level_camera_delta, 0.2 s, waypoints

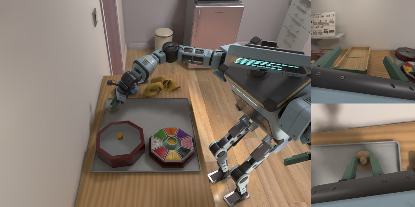R -249 935 1011, -53 84 -10, -19 0 98, 32. L 412 582 347, -97 7 -21, -18 30 94, 110. Base. Camera 970, 0 67 74, 100 0 0

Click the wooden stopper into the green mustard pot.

R500500500500500500481 B500500500
